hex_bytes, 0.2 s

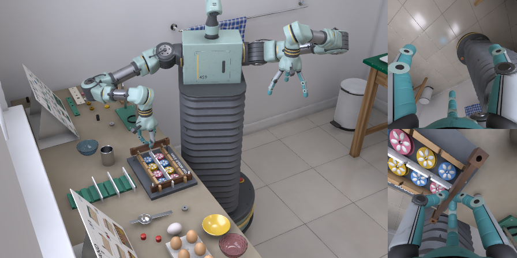R -209 1118 1524, 3 100 -5, -48 6 87, 4, tips 0 -16 146, 4 5 145, -7 5 145. L 377 845 1531, 0 100 0, -93 0 -37, 142, tips 0 82 147, 71 -41 147, -71 -41 147. Base. Camera 1200, 0 56 83, 100 1 0

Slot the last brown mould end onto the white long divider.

7F580983A800800800F24800800800800800800800800800800800800800800800000800800800800800800800800800800800800
